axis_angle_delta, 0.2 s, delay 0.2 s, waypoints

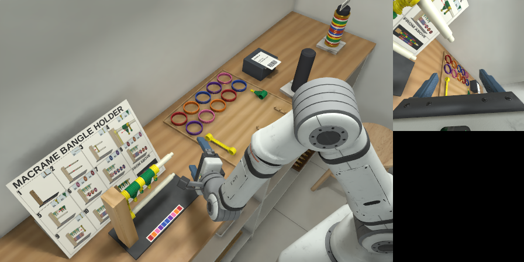R 509 217 214, 92 -26 -29, 17 -40 90, 90. Base. Camera 15 547 1015, 54 -36 -76, -56 -83 0

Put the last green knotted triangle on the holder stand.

position: 3.2 -6.0 -0.9; rotation: 0.47 0.18 -0.86 17.9; gripper: 8.6
base: 0.0 0.0 0.0
